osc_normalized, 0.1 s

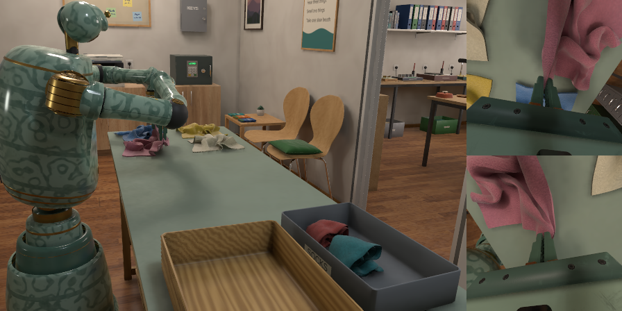R 406 125 85, 0 9 -100, 100 -9 -1, 3. L 410 347 82, 0 -5 -100, -100 -5 0, 6. Base. Camera 148 -1454 469, 32 91 -28, 95 -32 2

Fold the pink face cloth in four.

[0.000, -0.008, 0.008, 0.000, 0.000, 0.000, 1.00, -0.004, -0.004, 0.007, 0.000, 0.000, 0.000, 0.87, 0.000, 0.000, 0.000]
